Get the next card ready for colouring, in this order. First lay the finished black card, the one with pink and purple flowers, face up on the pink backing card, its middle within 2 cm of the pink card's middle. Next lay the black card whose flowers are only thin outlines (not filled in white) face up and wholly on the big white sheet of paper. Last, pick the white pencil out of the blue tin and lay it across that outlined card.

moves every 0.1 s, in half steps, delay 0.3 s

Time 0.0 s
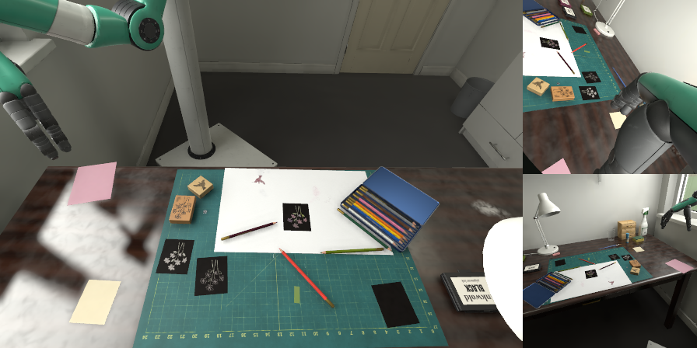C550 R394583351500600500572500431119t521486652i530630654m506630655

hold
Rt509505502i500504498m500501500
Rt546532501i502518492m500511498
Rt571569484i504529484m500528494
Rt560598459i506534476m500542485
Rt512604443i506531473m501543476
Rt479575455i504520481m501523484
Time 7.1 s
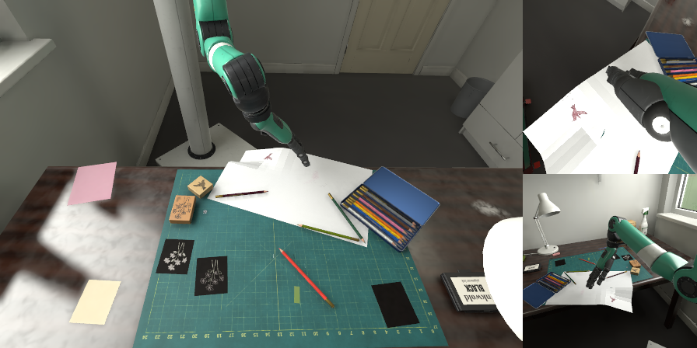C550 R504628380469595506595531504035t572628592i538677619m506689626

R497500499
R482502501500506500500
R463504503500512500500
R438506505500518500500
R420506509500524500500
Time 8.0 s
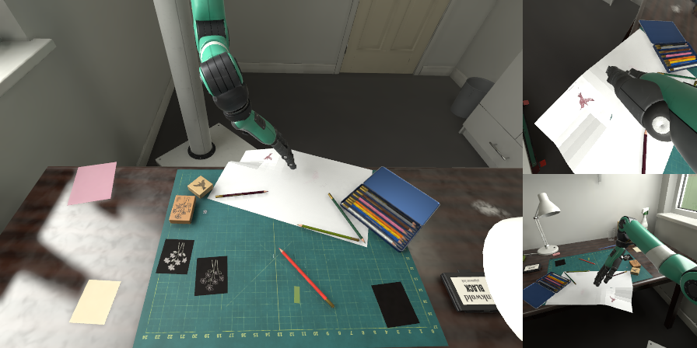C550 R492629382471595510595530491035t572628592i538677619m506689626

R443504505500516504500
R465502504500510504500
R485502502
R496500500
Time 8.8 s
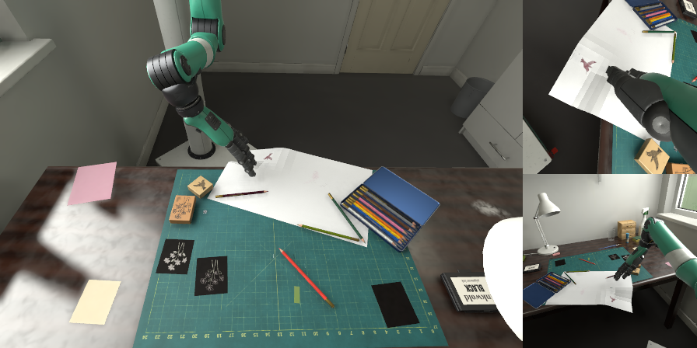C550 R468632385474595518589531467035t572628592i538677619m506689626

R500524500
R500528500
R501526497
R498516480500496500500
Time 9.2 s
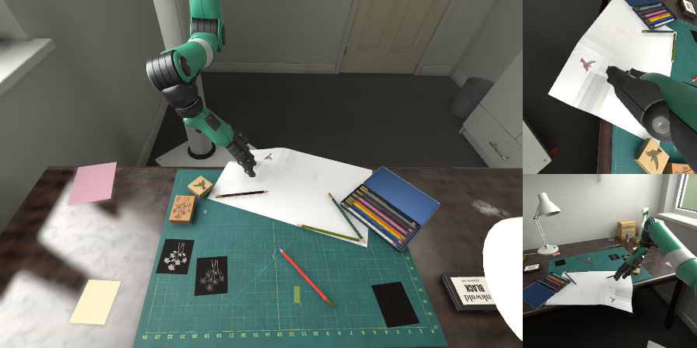C550 R468633385474595518589531467035t572628592i538677619m506689626

R497504463500490500500
R496502452501488502500
R495502450499488503500m498499501
R495502447499490503500m497499502
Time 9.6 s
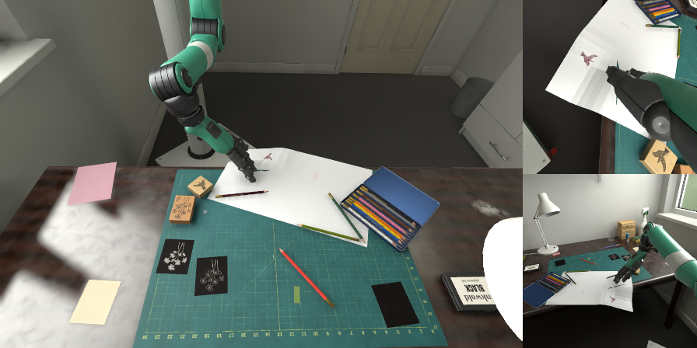C550 R468638383474595517590530468035t572628592i538677619m508690625

R496500449501490502500
R498500448501490502500m497498503
R499500450499490503500m497499501
R499500454499490503500m497500500
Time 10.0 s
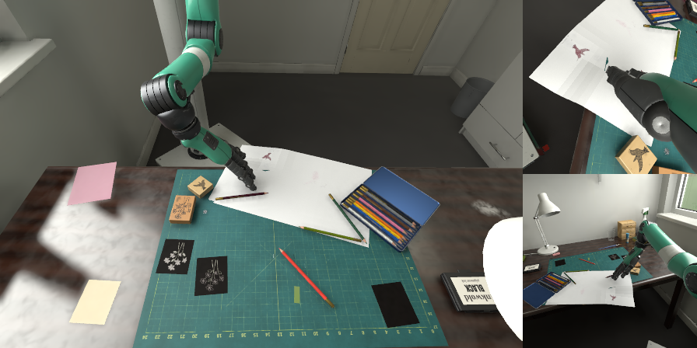C550 R467638372473595514593530477036t572628592i538677619m508691624

R500502459499492503500m497500500
R500502475499496503500m497499501
hold
R500500500
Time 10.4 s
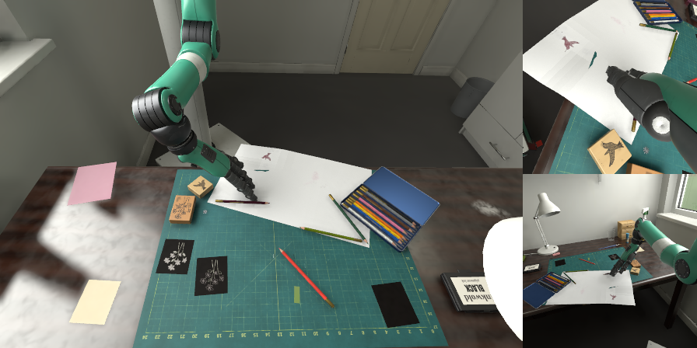C550 R466638361472595512594530485036t572628592i538677619m506691624

Rm499497503
R500498500
R501482497m499496504
R502468495m500496504
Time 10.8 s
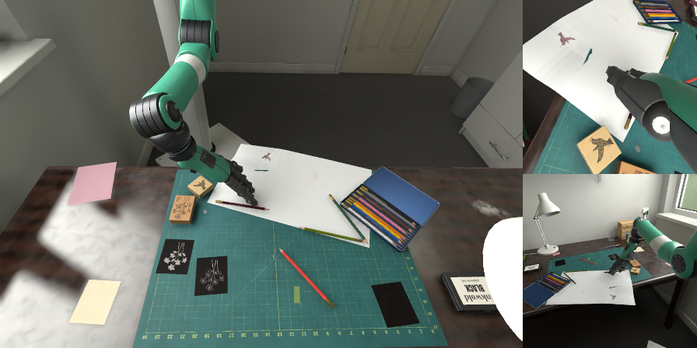C550 R466638358472595511595530487036t572628592i538677619m505692623

R502472478m501499501
R500484463m502501499
R499498462m501502498
R497508467
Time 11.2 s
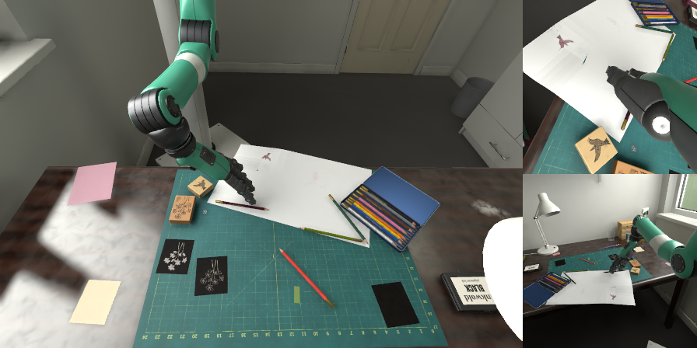C550 R466634357471595511594530487034t572628592i538677619m504688627

R498518480
R498524497
R500516516
R500504532
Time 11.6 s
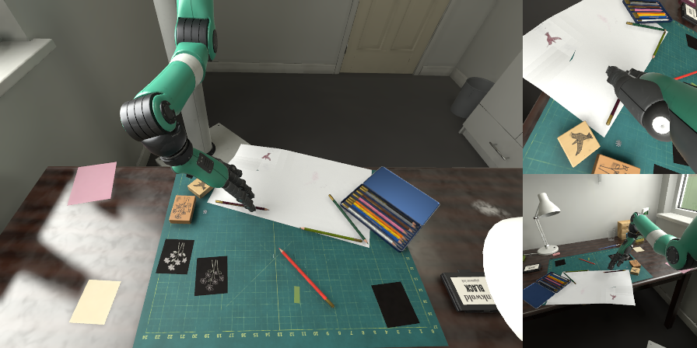C550 R466633349471595512594531487035t572628592i538677619m506689626

R498500538
R498500538
R498500538
R500496532
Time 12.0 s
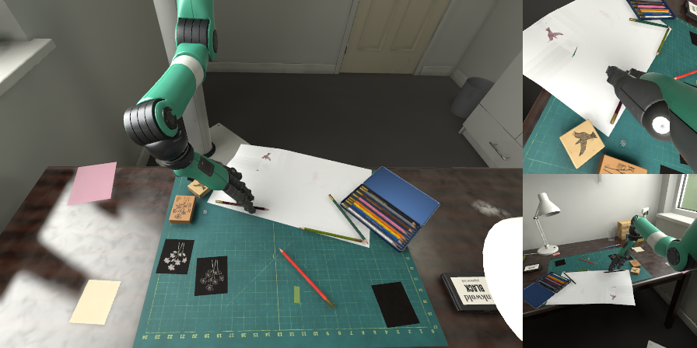C550 R466637352471595511594531487035t572628592i538677619m506689626

R502478520
R508460514503502501500
R525468536503508501500
R542490561500512500500
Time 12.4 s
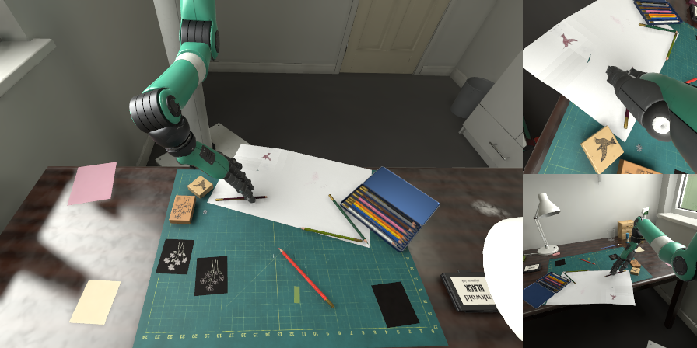C550 R466636360471595511594531487035t572628592i538677619m506689626

R529500548500508500500
R510500517
hold
hold
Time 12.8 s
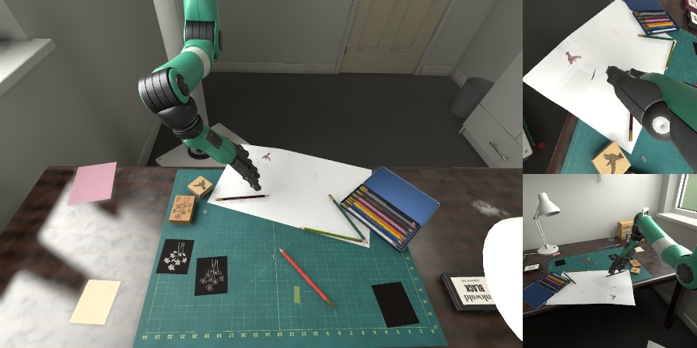C550 R471630368471595513593531482035t572628592i538677619m506689626

R509500511501502502500
R520498528502504503500
R534494547501508506500
R544494562501512506500
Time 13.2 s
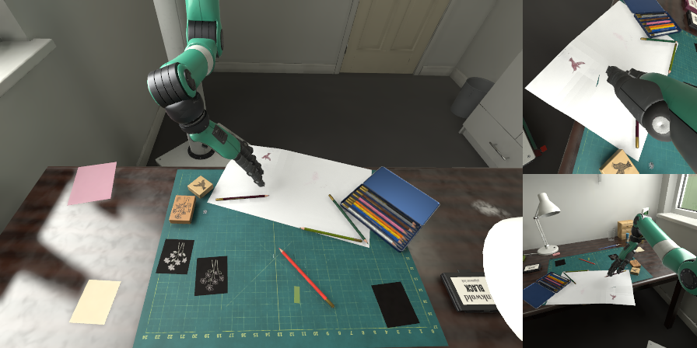C550 R472630370471595513593531481035t572628592i538677619m506689626

R553492573502512508500
R556492579505512509500
R558492582505514509500
R558492582504514507500
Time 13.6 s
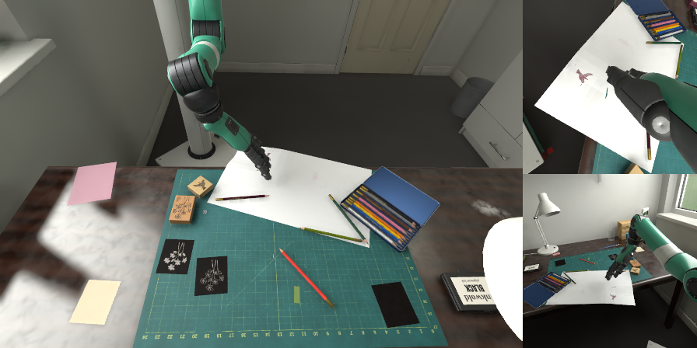C550 R479629380468594516591535476035t572628592i538677619m506689626

R558492582504514507500
R557492580504514507500
R557492580506514506500
R554494580506514506500
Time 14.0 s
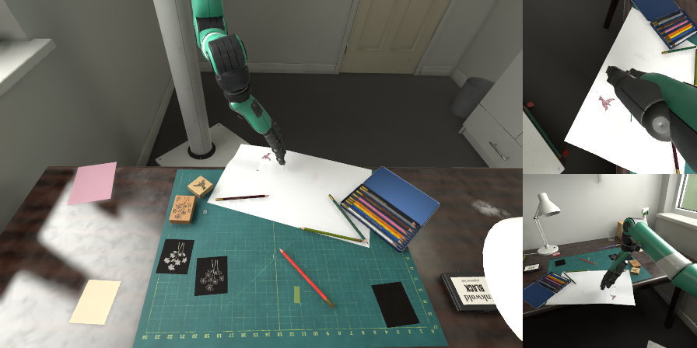C550 R492627398464591521585542468035t572628592i538677619m506689626

R544506562505510504500
R531520542505508502500
R515534519
R503546501502502499500
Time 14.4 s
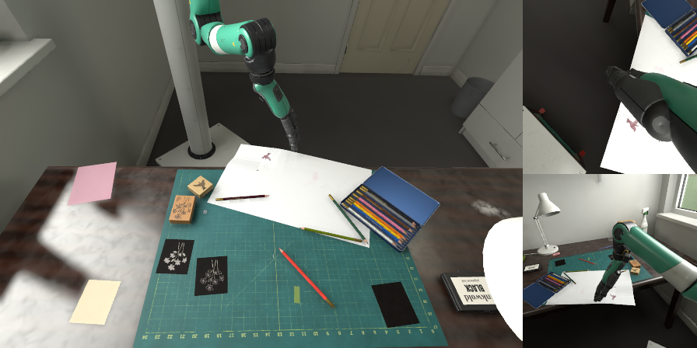C550 R505626416460588528578548460035t572628592i538677619m506689626

R498546497
R498538497
R499522498
hold
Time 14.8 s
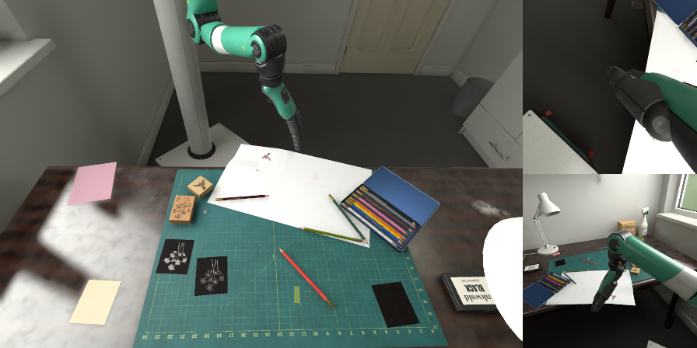C550 R509633422460586531576550458035t572628592i538677619m506689626

R500500500
hold
R499498498
R495488496500498500500
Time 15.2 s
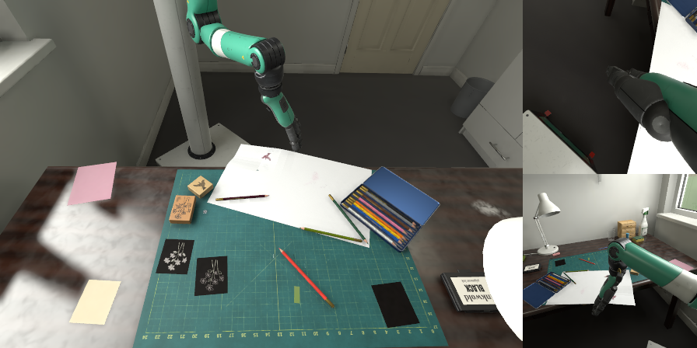C550 R509638421460586531576550458035t572628592i538677619m506689626

R492476493
R492470493
R491470492500498500500
R489474488501496502500
R488480484501494502500
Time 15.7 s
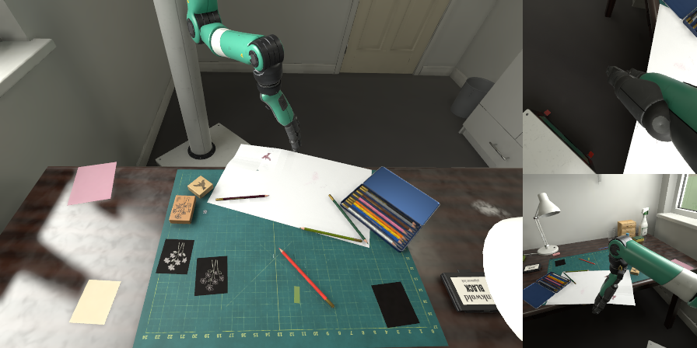C550 R508635421460587531576550459035t572628592i538677619m506689626

R487490477500492500500
R485496474500492500500
R484500472501492502500
R484500472501492502500
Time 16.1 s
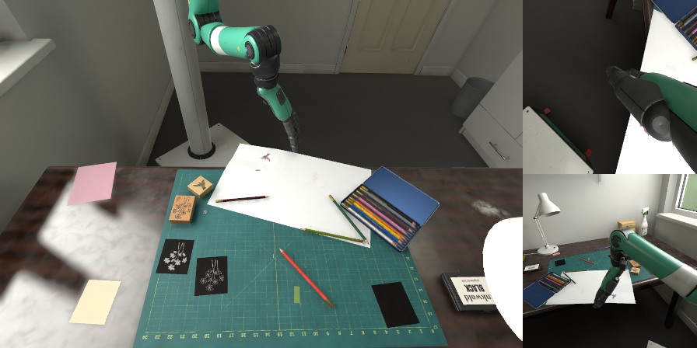C550 R505630418459587530578550461035t572628592i538677619m506689626

R484500472500492500500
R486500476498492501500
R492498486498494501500
hold
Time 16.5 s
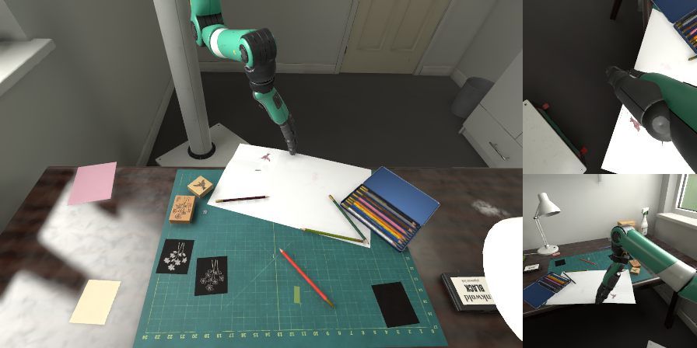C550 R501629411458586527580550467035t572628592i538677619m506689626

hold
R502500499
R499500503
R492498518
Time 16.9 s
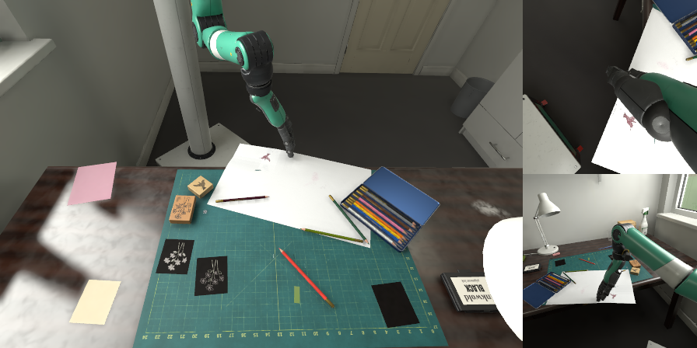C550 R500629408457586525581550469035t572628592i538677619m506689626

R487496537500502500500
R482496549500504500500
R479498553
R482506545
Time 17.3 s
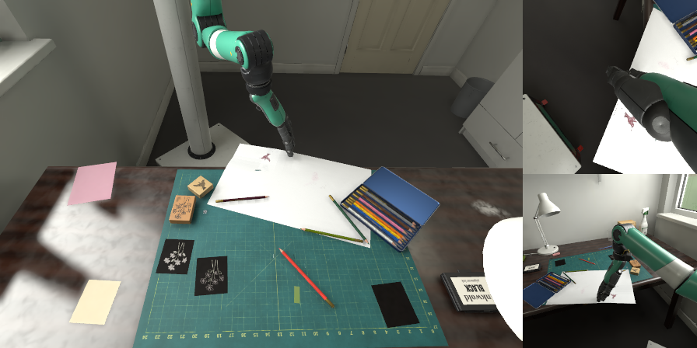C550 R499629410456586525581550469035t572628592i538677619m506689626

R487518530501502502500
R494530515
R497534502
R495524487500498500500
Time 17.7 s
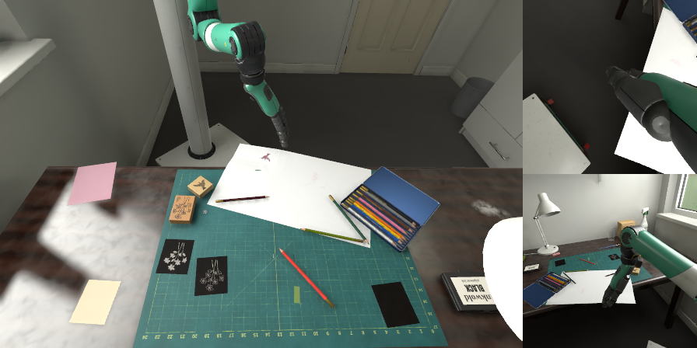C550 R495629421457587525581549468035t572628592i538677619m506689626

R490510478499496498500
R489500476499494498500
R489500476500494500500
R488500475500494500500
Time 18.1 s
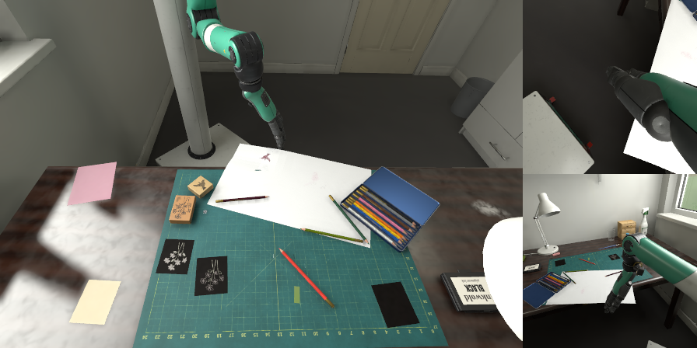C550 R494635421456586526580550468035t572628592i538677619m506689626

R488498475500494500500
R488500475500494500500
R490500474500492500500
R488498475498492501500
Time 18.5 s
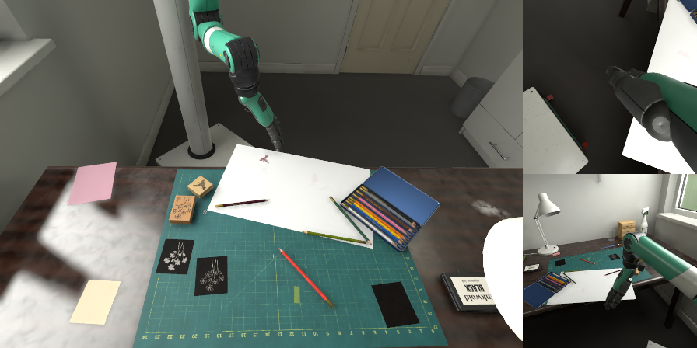C550 R491636415456587524582550472035t572628592i538677619m506689626

R489498476498494501500
R494500485
R498500497501498502500
hold
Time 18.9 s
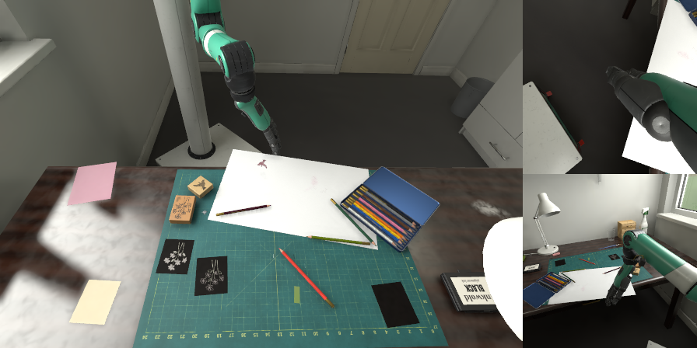C550 R488635410455587522583550476035t572628592i538677619m506689626

R500500500500500500500
R499500498
R496498489500498500500
R493498479500494500500
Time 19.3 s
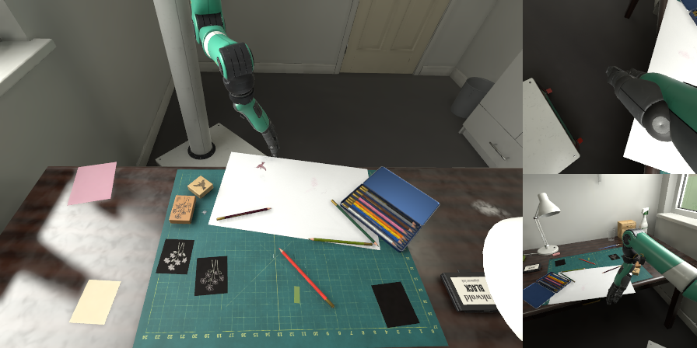C550 R487635408454586521584550478035t572628592i538677619m506689626

R490498474500492500500
R491498473500492500500
R491496473500492500500
R491496473500492500500
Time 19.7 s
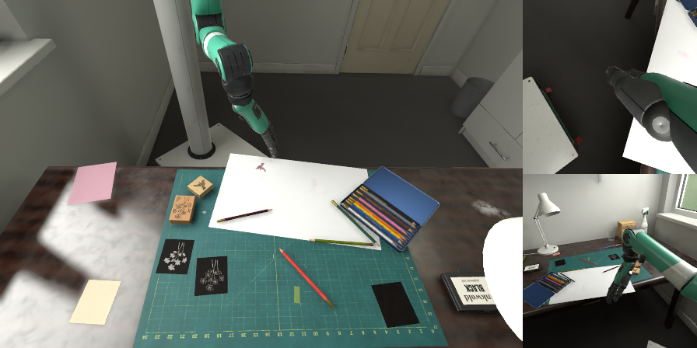C550 R486635406454586520584550479035t572628592i538677619m506689626

R491496475500494500500
R492496477498494501500
R497498486
R500498496
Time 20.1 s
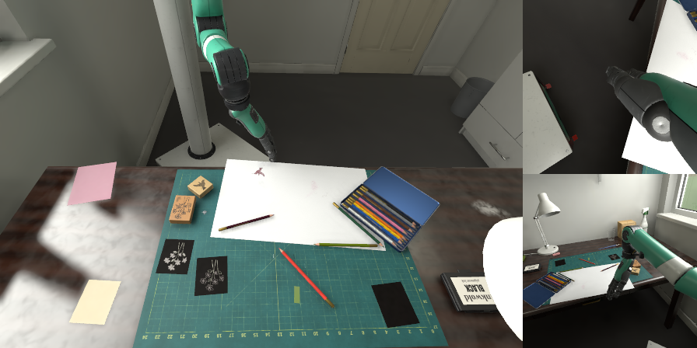C550 R484635400453586517585550485035t572628592i538677619m506689626

R499498498500500500500
hold
R500500500
hold
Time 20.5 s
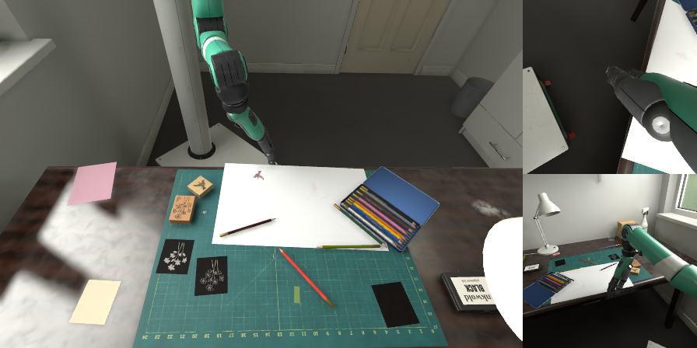C550 R483634396452586516586550487035t572628592i538677619m506689626

R501488502
R500466504
R490460490499498498500
R476474461499496494500
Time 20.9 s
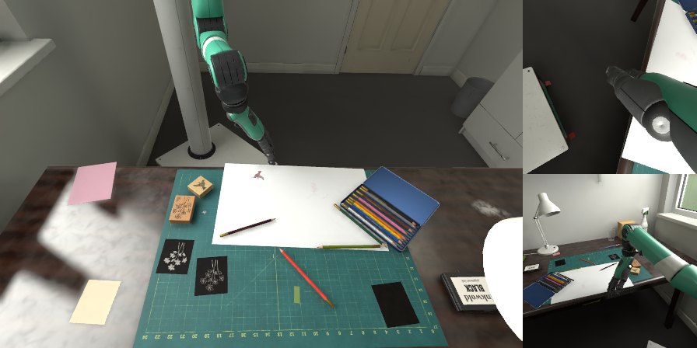C550 R483634396452586516586550487035t572628592i538677619m506689626

R463492436500496491500
R455504420500494488500
R451510410499492487500
R450512409497492486500
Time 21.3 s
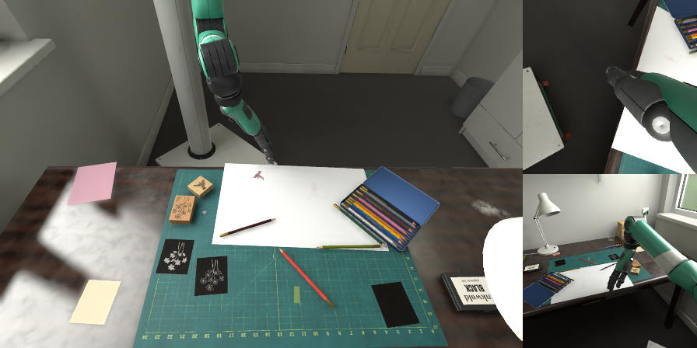C550 R480628391455588514588547488035t572628592i538677619m506689626

R452512412498492488500
R454512416498492488500
R463514431497494490500
R476520458497498495500
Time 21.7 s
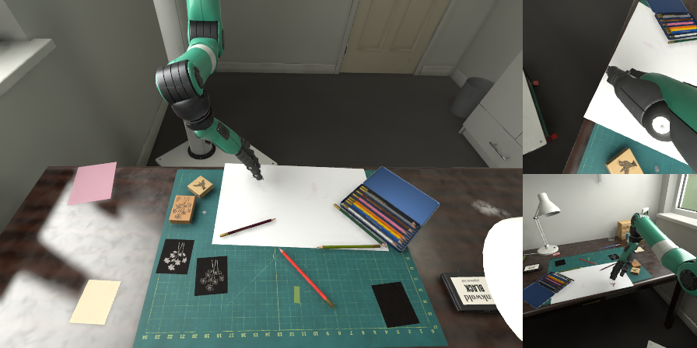C550 R469630371464593511593537493035t572628592i538677619m506689626

R489528481
R496530493497498499500
R500524509497500499500
R503510526498506501500
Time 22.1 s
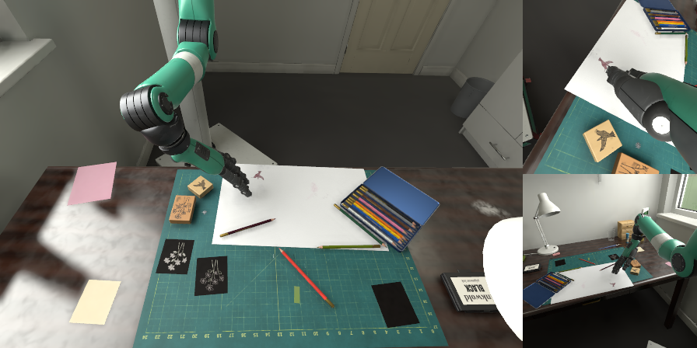C550 R462634359470595510595531496035t572628592i538677619m506689626

R501504538501508502500
R500504541501508502500m502499502
R501504543501508502500m502498503
R501502543502508503500
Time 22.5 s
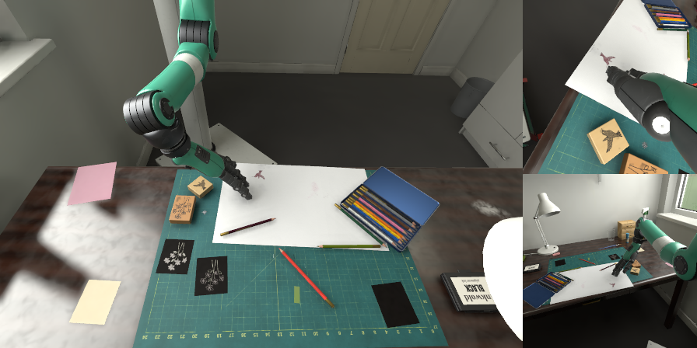C550 R462638361471595509595530493036t572628592i538677619m505691624

R501502543502510503500m502498503
R503502542502510503500m503497503
R503502542502508503500m503498502
R503502542502508503500m502499501
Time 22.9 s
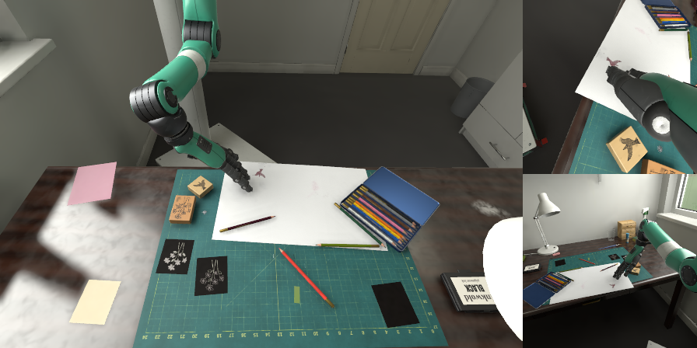C550 R463638370472595511595530486036t572628592i538677619m505691624

R502502531m502497504
R502502515m501496505
Rm501496504
Rm501495505
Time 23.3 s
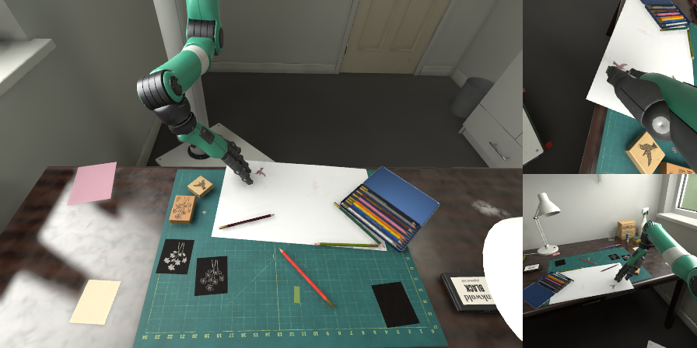C550 R463638379473595513593530480036t572628592i538677619m507692624

R499502503502500503500
hold
hold
R501502513502502503500
R503502526502504503500m501496505
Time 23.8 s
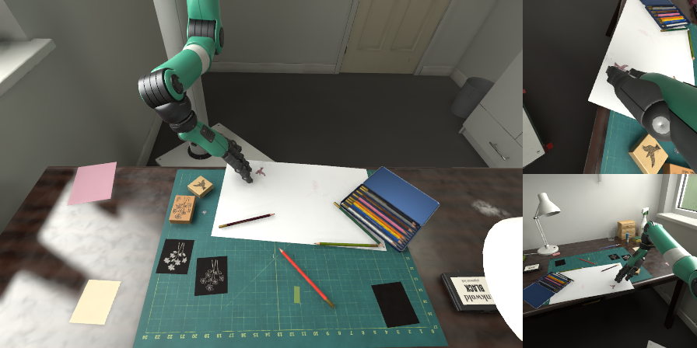C550 R464638379473595513593529479035t572628592i538677619m507690625

R504504532502504503500m501496505
R505504534502504503500
R505504534
R504502532503502505500
